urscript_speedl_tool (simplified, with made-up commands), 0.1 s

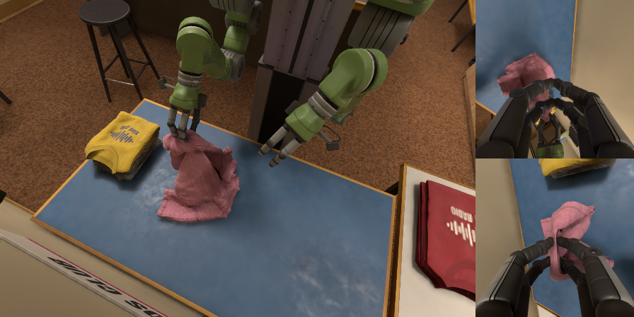R -126 553 422, -19 89 -41, 37 45 82, 0, tips 18 -6 148, 18 10 147, -18 6 147, -18 -11 147. L 105 476 307, -56 78 -28, -43 -56 -70, 0, tips 19 4 146, 18 -7 147, -18 -5 147, -18 5 147. Base. Camera 1615, 5 85 53, 100 -6 0

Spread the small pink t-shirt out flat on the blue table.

right: speedl(in_tool([-0.002, -0.004, 0.000, 0.00, 0.00, 0.00]), a=5)
right: rq_move(255)
right: set_thumb([0.000, 0.000, 0.000])
right: set_index([0.000, 0.000, 0.000])
right: set_middle([0.000, 0.000, 0.000])
right: set_ring([0.000, 0.000, 0.000])
left: speedl(in_tool([0.000, 0.000, 0.000, 0.00, 0.00, 0.00]), a=5)
left: rq_move(255)
left: set_thumb([0.004, 0.011, 0.000])
left: set_index([0.000, -0.012, 0.007])
left: set_middle([0.000, -0.010, 0.005])
left: set_ring([0.000, 0.000, 0.000])
set_base([0.000, 0.000, 0.00])
